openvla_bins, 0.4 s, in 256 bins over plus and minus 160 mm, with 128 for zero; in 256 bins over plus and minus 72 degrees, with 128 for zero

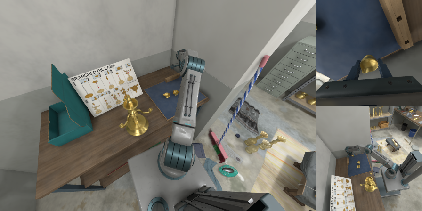R 239 -248 957, 29 57 77, -4 -79 61, 45. Base. Head -25 52. Camera 678, 0 -62 -79

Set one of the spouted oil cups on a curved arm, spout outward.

85 159 63 128 120 118 82 128 128 128 128 128
